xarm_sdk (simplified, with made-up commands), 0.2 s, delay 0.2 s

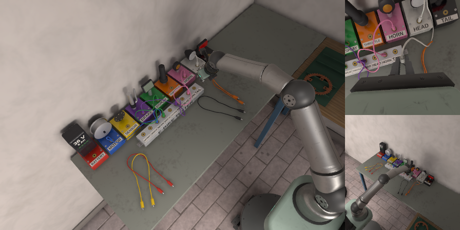R 760 -150 134, 38 -8 -92, -21 -98 0, 13. Camera 277 479 1117, 39 -32 -86, -72 -69 -7
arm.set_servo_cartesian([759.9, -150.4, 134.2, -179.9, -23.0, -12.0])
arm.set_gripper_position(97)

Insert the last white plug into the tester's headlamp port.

arm.set_servo_cartesian([787.7, -50.9, 103.7, -180.1, -45.1, -3.8])
arm.set_gripper_position(0)
